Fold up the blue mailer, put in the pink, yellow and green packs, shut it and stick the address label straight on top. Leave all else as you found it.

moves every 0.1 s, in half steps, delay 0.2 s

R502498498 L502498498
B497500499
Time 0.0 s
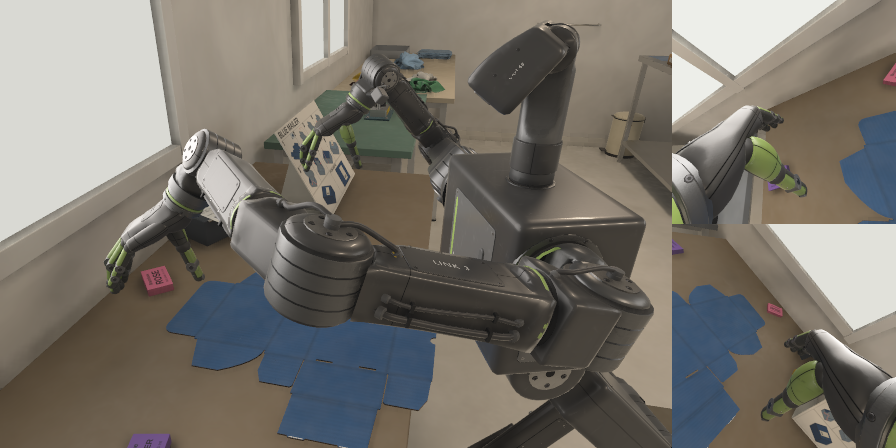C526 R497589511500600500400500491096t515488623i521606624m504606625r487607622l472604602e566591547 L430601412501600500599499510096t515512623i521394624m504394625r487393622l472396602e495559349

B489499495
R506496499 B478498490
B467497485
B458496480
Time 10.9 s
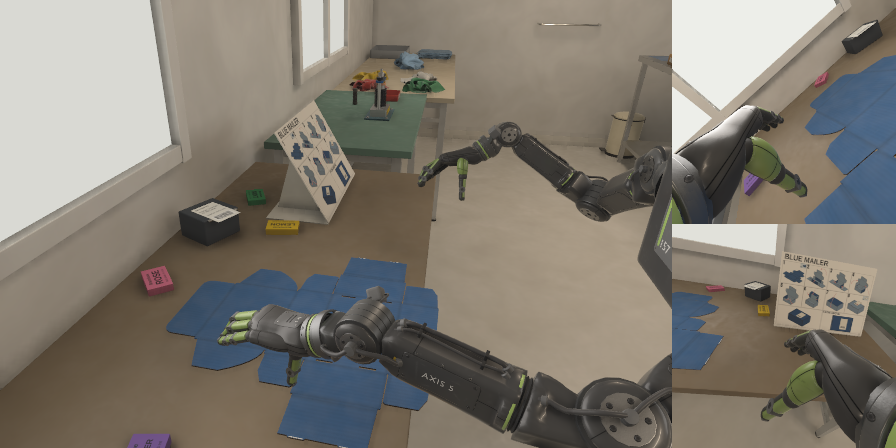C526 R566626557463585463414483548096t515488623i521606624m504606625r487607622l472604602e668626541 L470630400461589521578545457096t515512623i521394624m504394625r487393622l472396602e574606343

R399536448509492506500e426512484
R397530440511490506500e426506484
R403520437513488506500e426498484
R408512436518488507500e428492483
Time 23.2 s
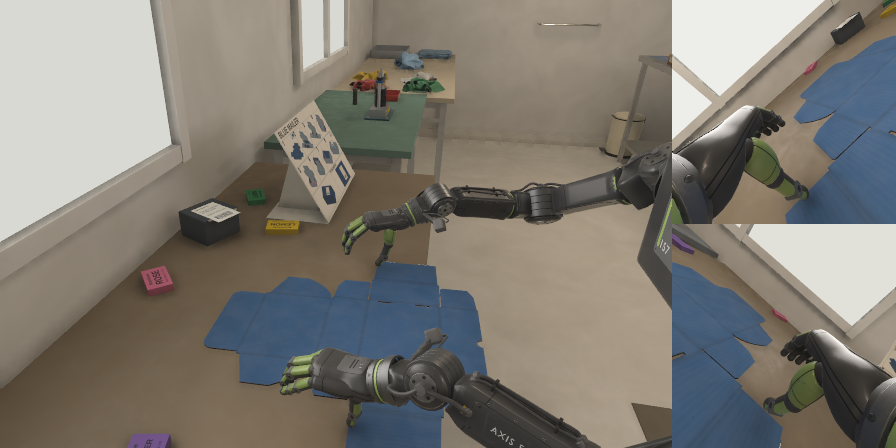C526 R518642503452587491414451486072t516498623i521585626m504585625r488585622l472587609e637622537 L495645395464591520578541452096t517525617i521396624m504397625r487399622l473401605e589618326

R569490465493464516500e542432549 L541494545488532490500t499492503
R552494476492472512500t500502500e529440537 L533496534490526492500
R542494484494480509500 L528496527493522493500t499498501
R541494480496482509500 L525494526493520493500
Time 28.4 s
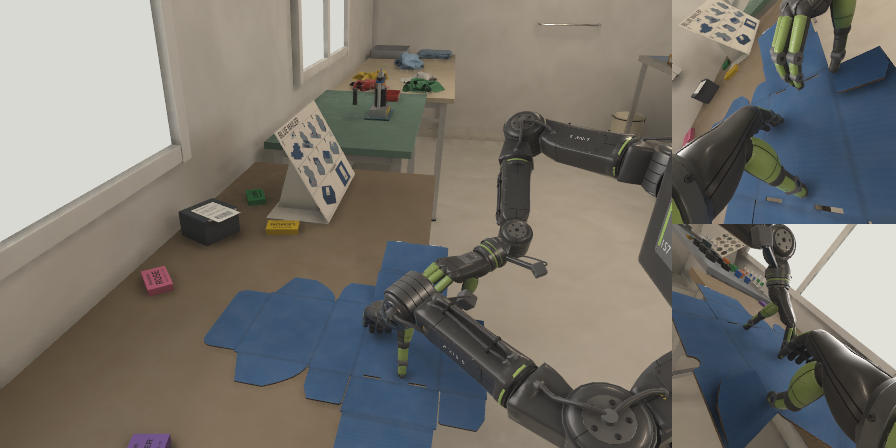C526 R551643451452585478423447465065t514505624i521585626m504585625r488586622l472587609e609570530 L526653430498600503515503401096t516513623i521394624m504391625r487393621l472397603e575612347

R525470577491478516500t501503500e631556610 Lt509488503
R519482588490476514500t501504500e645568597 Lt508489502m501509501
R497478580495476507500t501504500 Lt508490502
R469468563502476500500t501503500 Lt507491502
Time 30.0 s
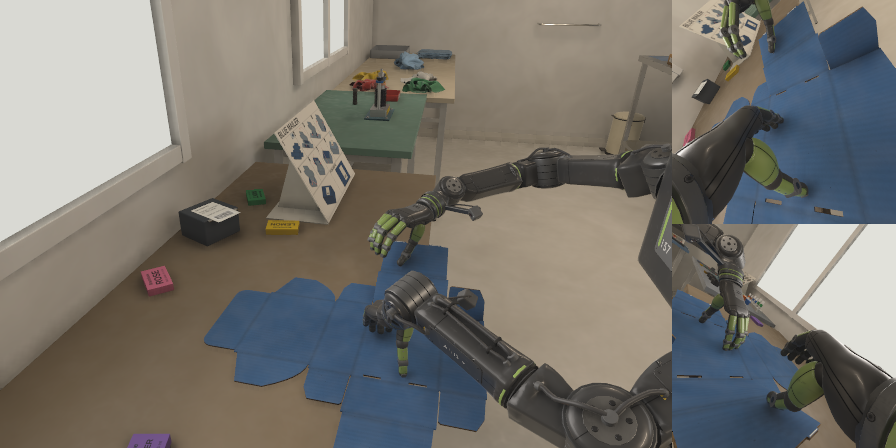C526 R530636487453579460440439449062t515509624i521585626m504585625r488586622l472587609e636607544 L526653430498600504516504401096t516512622i521394624m504395626r487393621l472397603e576612347

R501544508 Lt504495501m501502501
R501536504 Lt503495501
R500518502 Lm501502501
R500498500
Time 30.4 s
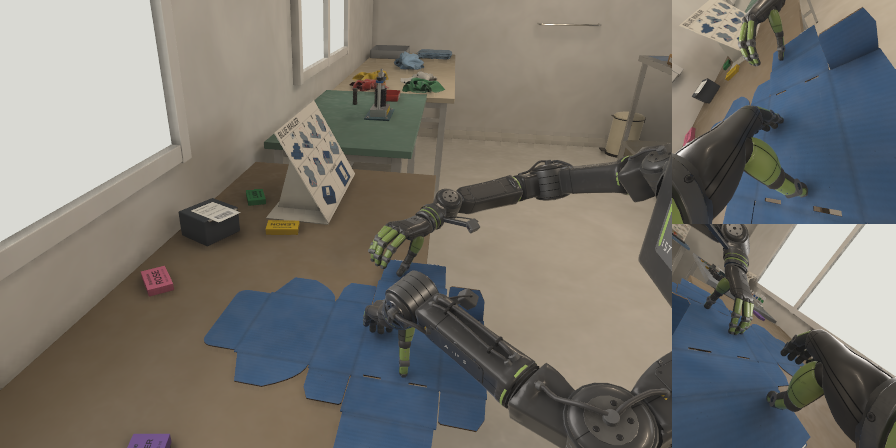C526 R531644489453579460440438449062t515509624i521585626m504585625r488586622l472587609e638614542 L526653430498600503516504401096t516512622i521394624m504395626r487393621l472397603e576612347

R499480496t499498501
R499464492 Lm501502501
R498458490t500499500
R499468492e494472509 Lm501501500
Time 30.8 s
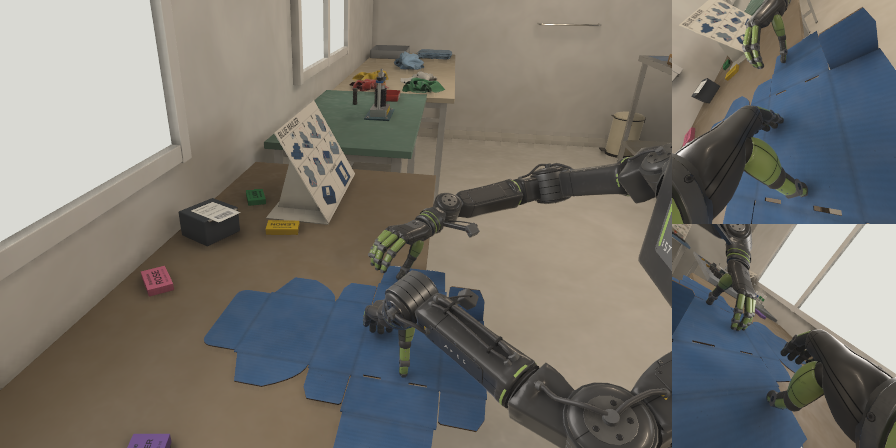C526 R531643489453579460440438449062t515508625i521585626m504585625r488586622l472587609e638612543 L526653430498600503516503401096t516512622i521394624m504395626r487393621l472397603e576612347

R499482494
hold
Lm501501501
Lm501500501
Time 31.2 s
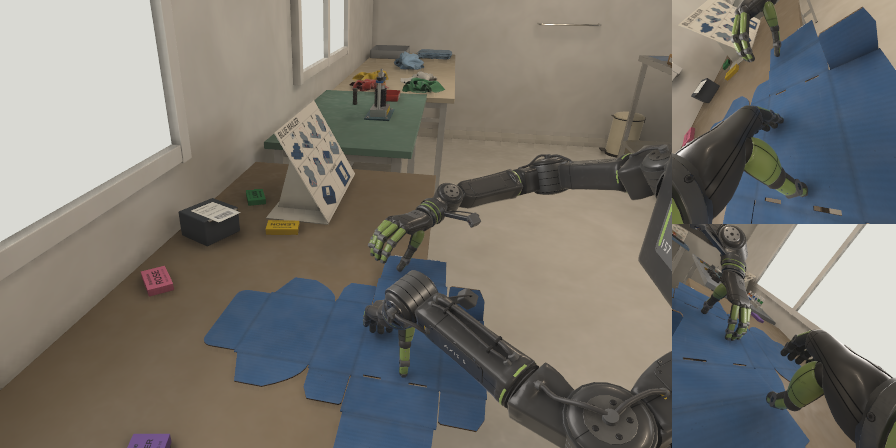C526 R530637488453579460440438449063t515508624i521585626m504585625r488586622l472587609e637608544 L526653430499600503516503401096t516512622i521394624m504394625r487393621l472397603e575612347

Lt502495501
hold
R500498498
hold
hold
R500500498
Lm501500501
hold
Lm501499501
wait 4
Lm500499501
hold
hold
Lm501498501
hold
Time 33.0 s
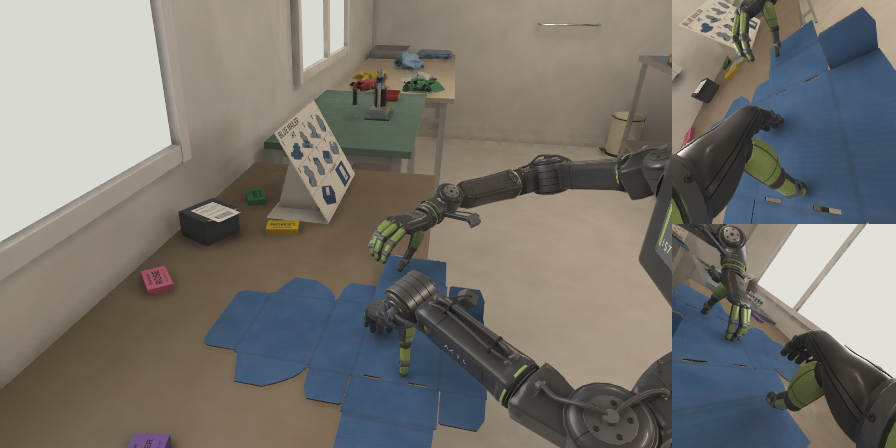C526 R530638488453579460440438449063t515508624i521585626m504585625r488586622l472587609e637608544 L527653430498600503516503401096t516512622i521394624m504394626r487393621l472397603e576612347

hold
hold
hold
hold
Lm501498500
hold
Lt502496501
Lm500497500
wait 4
Lm501497499
hold
Lt502496501
hold
hold
Lm501498501
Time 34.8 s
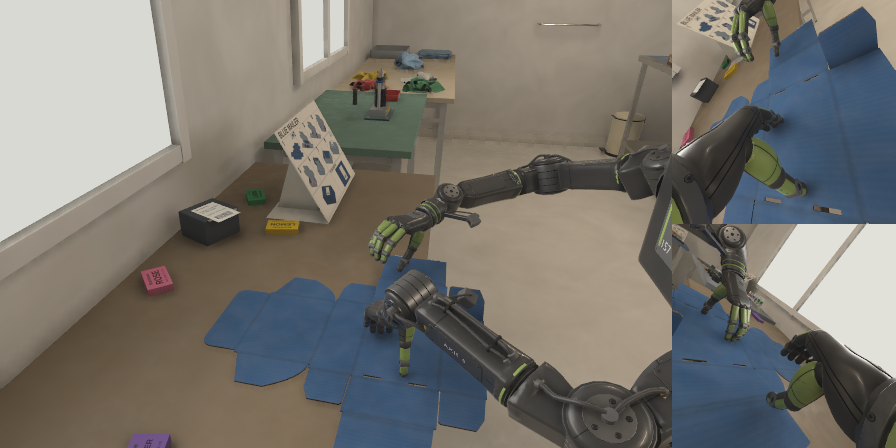C526 R530638488453579460440438449063t515508624i521585626m504585625r488586622l472587609e637608544 L527653430499600503516503401096t516512622i521394624m504393625r487393621l472397603e575612347

hold
hold
hold
Lm500498501
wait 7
R467494506495500507500 L505512495
R435490510490500514500 L503498493m501498500
R423494511488500514500 L501488496m501500500
R429502511488500514500 L503480495502496500500
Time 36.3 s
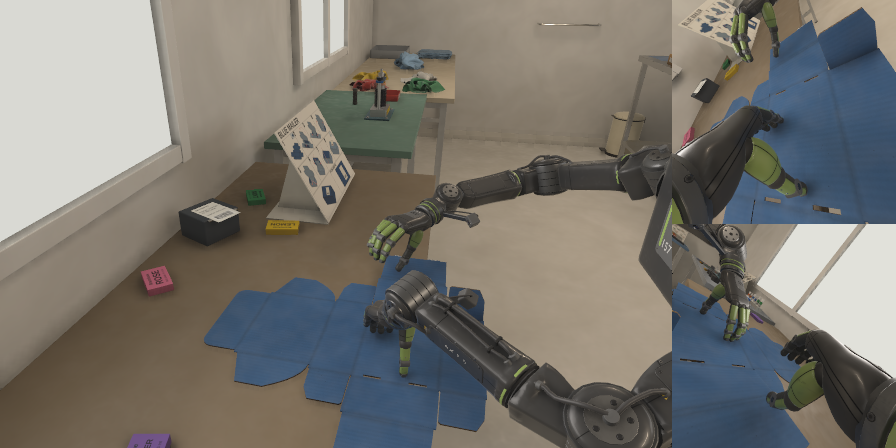C526 R526637489450576458442435451063t515508624i521585626m504585625r488586622l472587609e632613540 L527653430499600503516503401096t516510622i521394624m503392626r487393621l472397603e575612347

R449528510492500510500 L513478495502478502500t499501501m500502500
R468550504e464530452 L522488498505462503500t498503500
R484538501498502502500e480516471 L528494499505454503500t498503500
R496512501500502502500 L528494499505452503500
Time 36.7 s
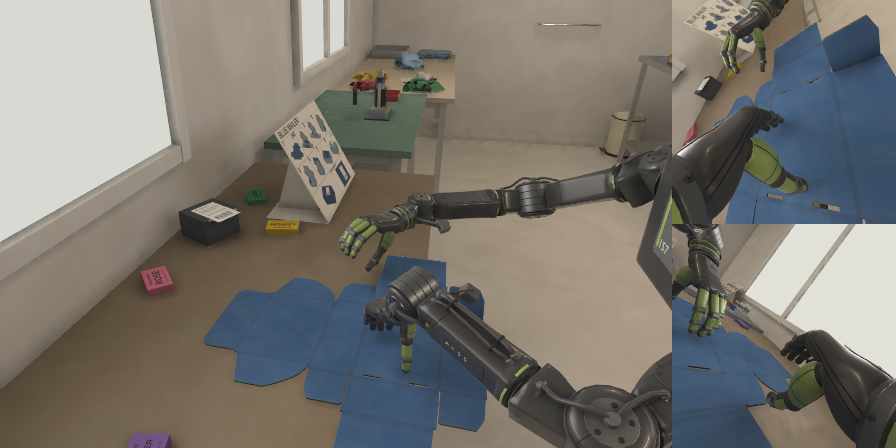C526 R511642491445569452447427456063t515508624i521585626m504585625r488586622l472587609e623622528 L529650429498600504530504405096t517510624i521394624m504393626r487393621l472397603e577612342

L527494501505450503500t499501500
L527494501507450503500
L527494501507452503500
L525494501505452505500
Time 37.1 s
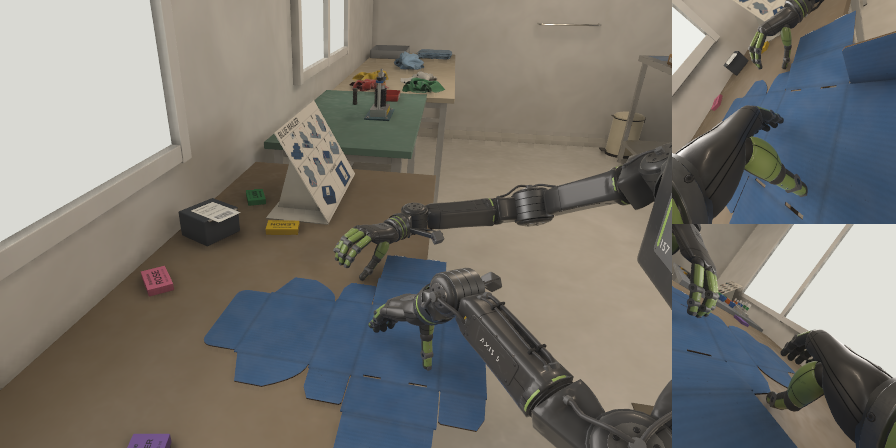C526 R510644491444568453448427456063t515508624i521585626m504585625r488586622l472587609e622623527 L533649430494600506558508419096t516512623i521394624m504393626r487393621l472397603e580615338

R502498498 L525494501505452505500
L525496501505454503500
L516506499505472503500
L508518500503490507500e510514498
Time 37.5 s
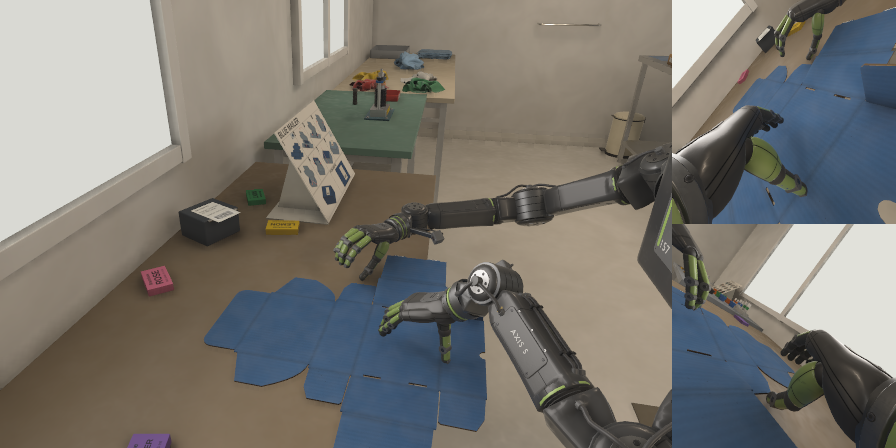C526 R510644491444568453448427456063t515508624i521585626m504585625r488586622l472587609e622623527 L539648430489599507582513445096t515512623i521394624m504393626r487393621l472397603e582621341

L506518497503498518500e516514487
L507508497507500527500e523520481
L509504496508500531500
R501498496 L509504496507500527500
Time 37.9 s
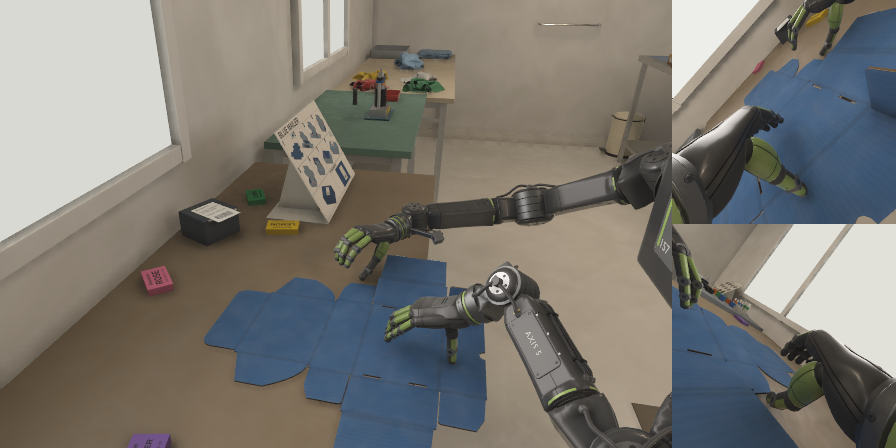C526 R510644491444568453448427456063t515508624i521585626m504585625r488586622l472587609e622622527 L540651430478597509585523453096t515512623i521394624m504394626r487393621l472397603e586625339

R496498478 L506502497503502518500
R493498461
R489496455 L502500498500500502500
R493496461
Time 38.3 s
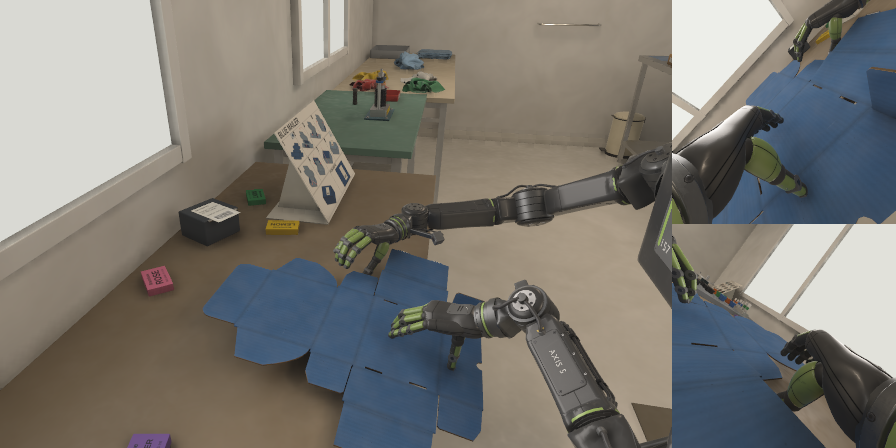C526 R510644488444568453448427456063t515508624i521585626m504585625r488586622l472587609e621623526 L541651430463592513580538454096t516513623i521394624m504394626r487393621l472397603e589628337

R498496476 Lt499499500
R500498492t500501500
hold
hold
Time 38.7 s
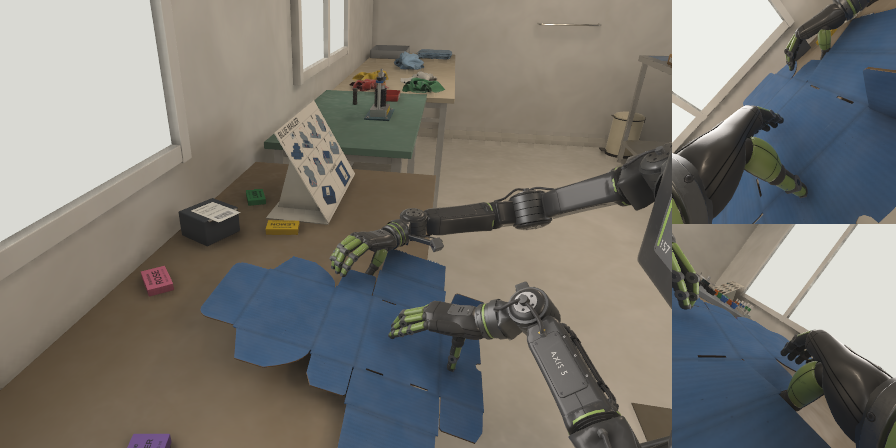C526 R508644482444568453448427456063t515508624i521585626m504585625r488586622l472587609e620624524 L541651430463592513580538454096t515513623i521394624m504394626r487393621l472397603e590628337

L500498500
hold
L500498500
R504496499 L498500500
Rt501501500 Lt500498500
hold
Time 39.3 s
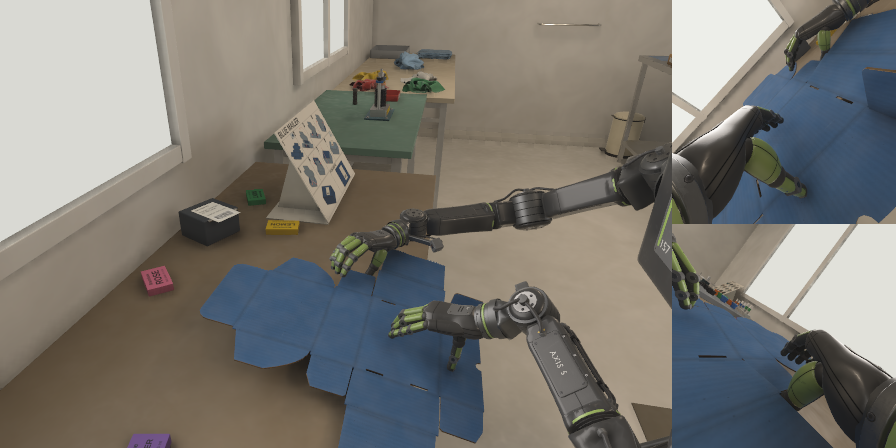C526 R508644482444568453448427456062t515508624i521585626m504585625r488586622l472587609e620624524 L540651430463592513580538454096t515513622i521394624m504394626r487393621l472397603e590628337

R502498498 L502498498
Lt501497501
Lt501496501
Rt500499500 Lt501495501
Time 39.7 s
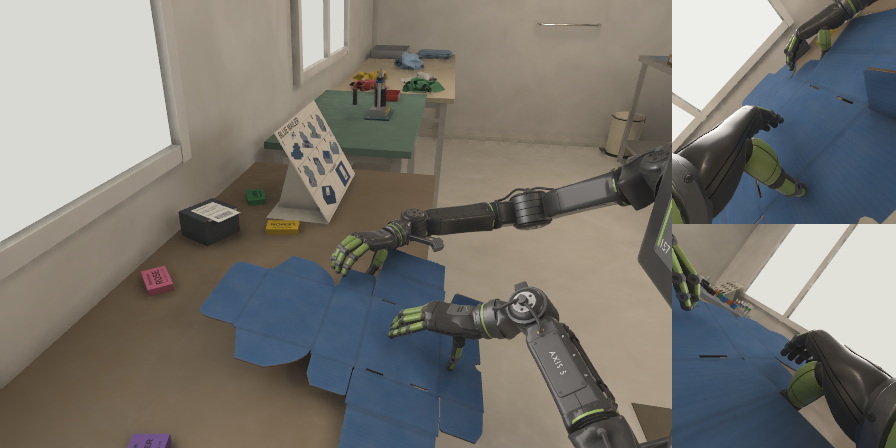C526 R508644482444568453448427456062t515509624i521585626m504585625r488586622l472587609e620624524 L540651430463592513580538454096t515512622i521394624m504394626r487393621l472397603e589628337

hold
hold
hold
hold
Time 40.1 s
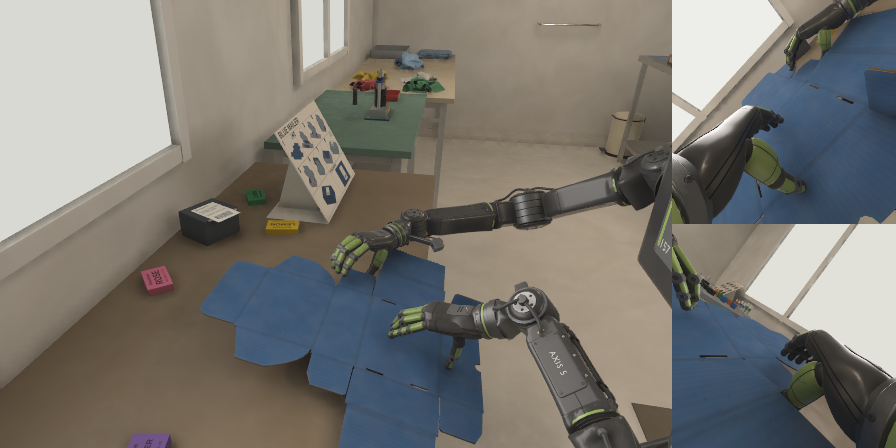C526 R508644482444568453448427456063t515508624i521585626m504585625r488586622l472587609e620624524 L540651430463592513580538454096t516508623i521394624m504394626r487393621l472397603e590628337

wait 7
Lt500499501
hold
hold
hold
Lt499500499
hold
hold
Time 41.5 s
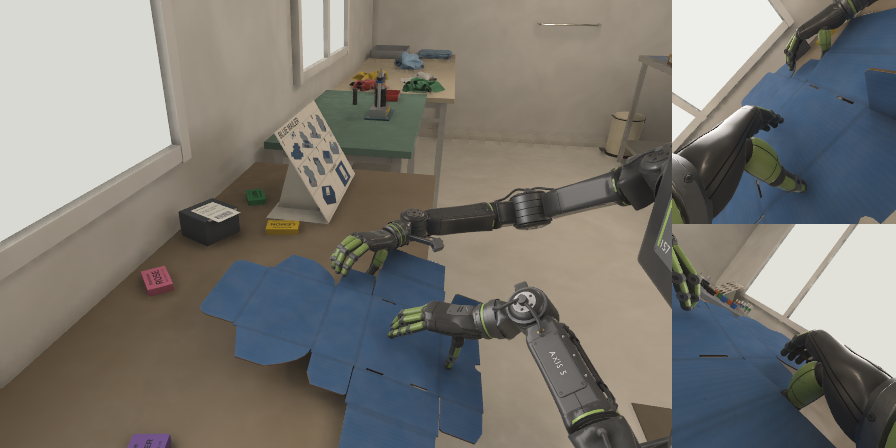C526 R508644482444568453448427456063t515508624i521585626m504585625r488586622l472587609e620624524 L540651430463592513580538454096t516508624i521394624m504394626r487393621l472397603e590628337

Lt500499500
Lt500498501
hold
hold
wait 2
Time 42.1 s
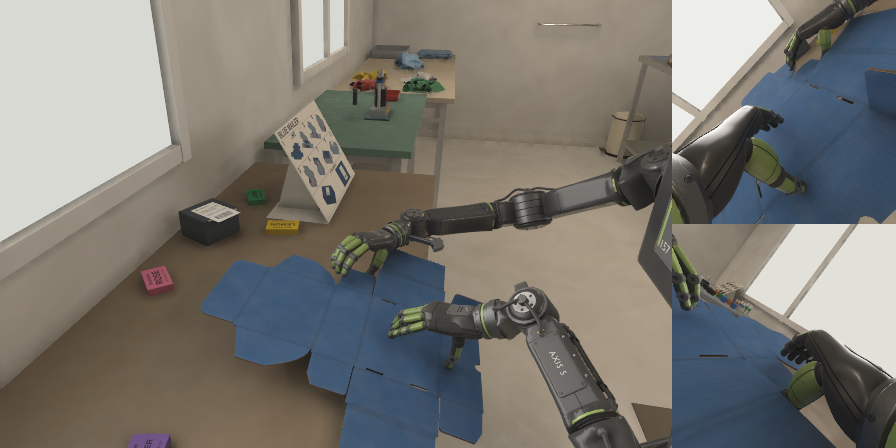C526 R508644482444568453448427456063t515508624i521585626m504585625r488586622l472587609e620624524 L540651430463592513580538454096t516508624i521394624m504394626r487393621l472397603e590628337

hold
Lt500499500
L500498500500500498500
R502498498 L494486501494500479500
R501498496t500501500 L486472503487502454500
L479472498486522458500t499503500
L478486492490548478500t500505500
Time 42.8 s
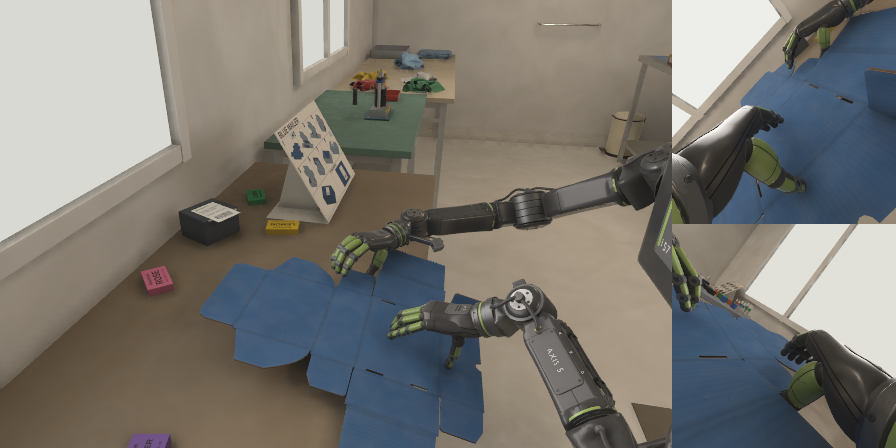C526 R508644482444568453448427456063t515508624i521585626m504585625r488586622l472587609e620624524 L540650430474596510584528453096t516507623i521394624m504394626r487393621l472397603e584623340

L479498484492560491500
L476498482493564497500
R502496498 L475500484495566497500
L473500487495564495500
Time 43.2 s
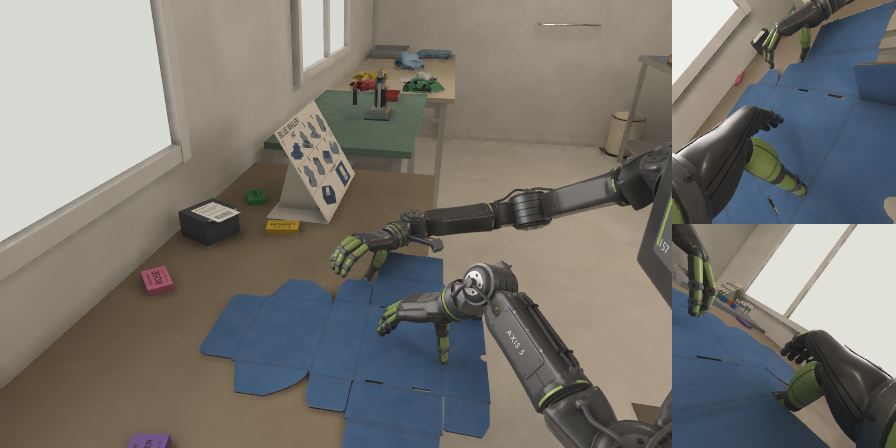C526 R508644481444568453448427456063t515508624i521585626m504585625r488586622l472587609e620624524 L535648428493600506566509425096t515512623i521394624m504394626r487393621l472397603e581614336

L473500487495564495500
L475500488495564497500
L486508492498544498500
L498522498
